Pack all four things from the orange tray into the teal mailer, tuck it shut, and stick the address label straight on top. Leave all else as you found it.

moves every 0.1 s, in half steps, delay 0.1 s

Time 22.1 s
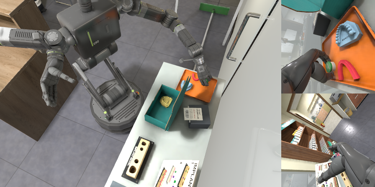C560 R419654344565510424427536442096t515488623i521606624m504606625r487607622l472604602e332635401 L590778434550587500501500600033t515476624i523428625m506429625r490460565l479461558e534729527

L497482500i500507499m500508498r500500497l501500498
L496450501t500489498r500500497l501499498
L479426502499504499500r500500497l500499498
L446428506496512499500r500500497l500500498
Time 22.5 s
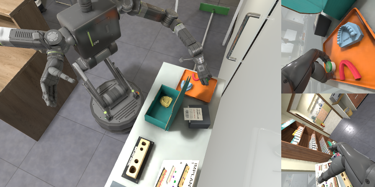C560 R419654344565510424427536442096t515488623i521606624m504606625r487607622l472604602e332635401 L589775434550587499501500600031t515476624i524430625m507430625r490460561l479460555e534728528

L414442511493518499500
L398456512492520500500i499505499r500499498l500499498
L391464505492522500500
L390468492492524500500
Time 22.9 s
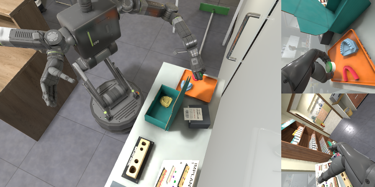C560 R419654344565510424427536442096t515488623i521606624m504606625r487607622l472604602e332635401 L573762436550586489513505599031t515476624i524430625m507430625r490460558l479459552e534723540

L397472471494522500500r499499499l500499499
L405476448497518500500
L419480426501514501500
L434484410504512501500m499506499r500499499
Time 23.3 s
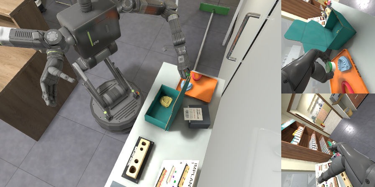C560 R419654344565509424427536442096t515488623i521606624m504606625r487607622l472604602e332635401 L553756429548585480526508596032t515476624i524430625m507430625r490459557l478458551e534726536

L445490399504510501500
L454494393506506500500
L459494390506504500500
L459494390507504499500
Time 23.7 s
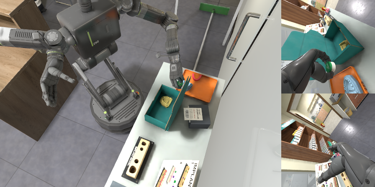C560 R419654344565510424427536442096t515488623i521606624m504606625r487607622l472604602e332635401 L543755412547586480532505595031t515476624i524430625m506430625r490458556l478458551e534731520

L462494398506506500500
L465494410506504500500
L475494434503504500500
L488496466
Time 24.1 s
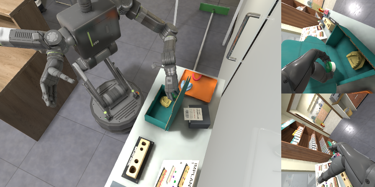C560 R419654343565510424427536442096t515488623i521606624m504606625r487607622l472604602e332635401 L535754392546587482534501594031t515476624i524430625m506430625r490458556l478458551e531733496

hold
hold
L500498503
hold
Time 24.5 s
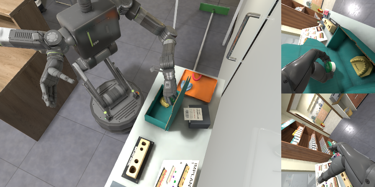C560 R419654343565510424427536442096t515488623i521606624m504606625r487607622l472604602e332635401 L534754388547587482535500594031t515476624i524430625m506430625r490458556l478458551e530732492

hold
L500528500
L500556500
L499580501
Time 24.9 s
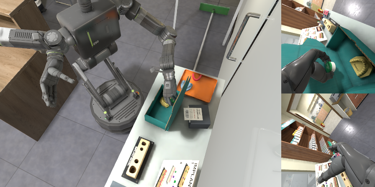C560 R419654343565510424427536442096t515488623i521606624m504606625r487607622l472604602e332635401 L533757387546587482535500594031t515476624i524430625m506430625r490458556l478458551e530733492

L501582501
L500580503
L501568501
L500548500
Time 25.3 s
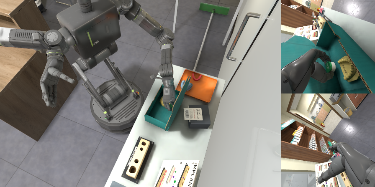C560 R419654343565510424427536442096t515488623i521606624m504606625r487607622l472604602e332635401 L533773387546587482535500594031t515476624i524430625m506430625r490458556l478458551e526739494

L501530501
L501514501
L500504503
hold
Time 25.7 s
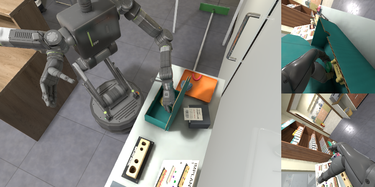C560 R419654343565510424427536442096t515488623i521606624m504606625r487607622l472604602e332635401 L533778387546587482535500593031t515476624i524430625m506430625r490458556l478458551e524741495

hold
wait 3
L503498503
hold
hold
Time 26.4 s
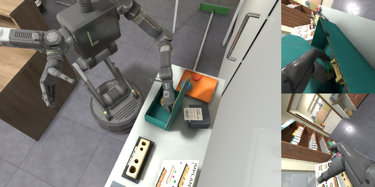C560 R419654343565510424427536442096t515488623i521606624m504606625r487607622l472604602e332635401 L533778388546587482535500594031t515476624i524430625m506430625r490458556l478458551e524741495

hold
Lt500491498i499504499m500505498r500499500
Lt500497500i500501500m500502500
L501496501t500501500i500499500m500499500r500501500
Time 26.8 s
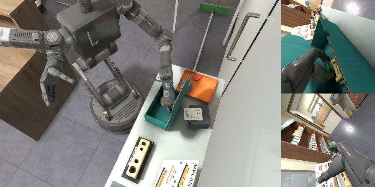C560 R419654343565510424427536442096t515488623i521606624m504606625r487607622l472604602e332635401 L533778388546587482535500594032t515477624i523429625m506429625r490457556l478458551e524741495

L501494501t500501500i500499500m500499500r500501500
Lt500501500i500498500m500498500
L500490500t500502500i500498500m500498500
L500464500t500505500i500496500m500495500r500500501l500501501e514484497
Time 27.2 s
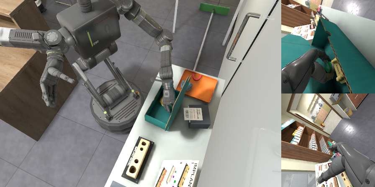C560 R419654343565510424427536442096t515488623i521606624m504606625r487607622l472604602e332635401 L533778388546587482535500594037t515479624i524427625m506427626r490458556l478458551e525741495

L501432501r500502503l500500503
L501404504500498500500i500497500r500501506l500501504
L499396513500496500500
L496416541499488504500r500500503l501503504
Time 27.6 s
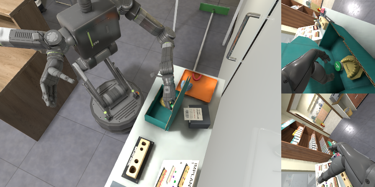C560 R419654343565510424427536442096t515488623i521606624m504606625r487607622l472604602e332635401 L533764388547587482535500594045t515483624i524424625m506423626r490460561l478459555e528737494

L494446575499476510500r500500502l501502503
L492476599499468513500r500500502l501501503
L491490609499466513500r500500502
L490500613499466513500r500500502
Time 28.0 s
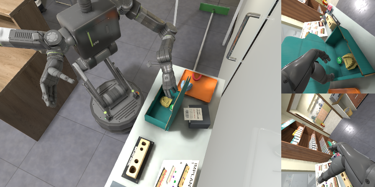C560 R419654343565510424427536442096t515488623i521606624m504606625r487607622l472604602e332635401 L532754403544589488519503598045t515483624i524423625m506423626r490460564l479461558e531735502

L491502612497466514500r500500502l500500501
L495502608499464516500
L504504605499462516500
L518506593497462514500
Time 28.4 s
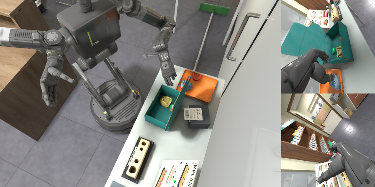C560 R419654344565510424427536442096t515488623i521606624m504606625r487607622l472604602e332635401 L530755425537593496495506600045t515483624i524423625m506423626r490460566l479461560e531736520

L533510580497462514500
L551512562497464514500
L568514548496462516500
L587518529494462514500
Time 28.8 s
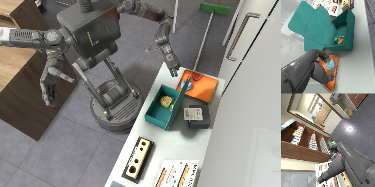C560 R419654344565509424427536442096t515488623i521606624m504606625r487607622l472604602e332635401 L537757440528596502470507595045t515483624i524423625m506423626r490460566l479461560e529734535

L599520516493464513500
L608522505494464511500
L613522499494466511500
L612522495494466511500
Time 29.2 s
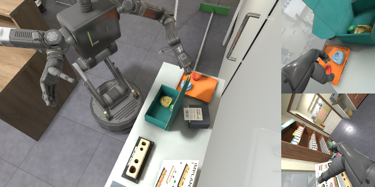C560 R419654344565510424427536442096t515488623i521606624m504606625r487607622l472604602e332635401 L559761443516599504444506583045t515483624i524423625m506423626r490460566l479461560e529733537

L610522496493466510500
L600520498494468509500
L589516498496472507500
L554508497496484504500
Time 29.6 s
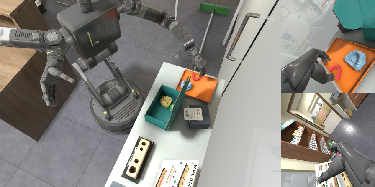C560 R419654344565510424427536442096t515488623i521606624m504606625r487607622l472604602e332635401 L577765442509600503429504570045t515483624i524423625m506423626r490460566l479461560e530734532

L520502497
hold
hold
hold
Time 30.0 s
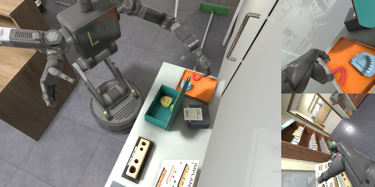C560 R419654344565510424427536442096t515488623i521606624m504606625r487607622l472604602e332635401 L582766442508600502425504567045t515483624i524423625m506423626r490460566l479461560e531735528

L500500500
hold
L501500499
hold
hold
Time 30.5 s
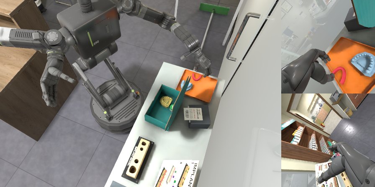C560 R419654344565510424427536442096t515488623i521606624m504606625r487607622l472604602e332635401 L582766442508600502426504567045t515483624i524423625m506423626r490460566l479461560e531735528

hold
L500514500t500495500i500505500m500506499
L501532501500498500500
L501544501i500505500m500505500
L501544501t500497500i500505500m500504500
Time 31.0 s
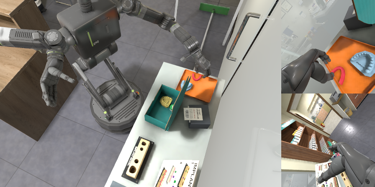C560 R419654344565510424427536442096t515488623i521606624m504606625r487607622l472604602e332635401 L582771442508600502425504566036t515479624i524428625m506428625r490460566l479461560e529736528

L500536500t500497500i500505500m500504500
L499528501t500497500i500503500
L501522501t500501500i500499500m501500500
L500520500t501496500i500502500m500502500r500500499l500500499
